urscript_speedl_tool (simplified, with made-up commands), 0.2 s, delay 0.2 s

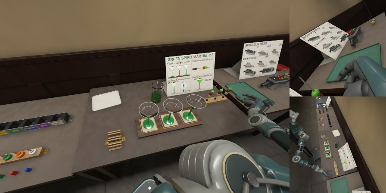R 620 472 460, -20 27 94, 97 -10 24, 22, tips 15 21 124, 15 72 125, 6 44 74, -10 40 66, -22 39 60. Base. Head -38 46. Camera 1419, 0 72 70, 100 0 0

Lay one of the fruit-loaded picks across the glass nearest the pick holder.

speedl(in_tool([-0.015, 0.002, 0.040, -0.01, 0.00, 0.02]), a=5)
rq_move(197)
set_thumb([0.000, 0.000, 0.000])
set_index([0.000, 0.000, 0.000])
set_middle([0.000, 0.000, 0.000])
set_ring([0.000, 0.000, 0.000])
set_little([0.000, 0.000, 0.000])
set_base([0.000, 0.000, 0.00])
set_head([0.00, 0.00])
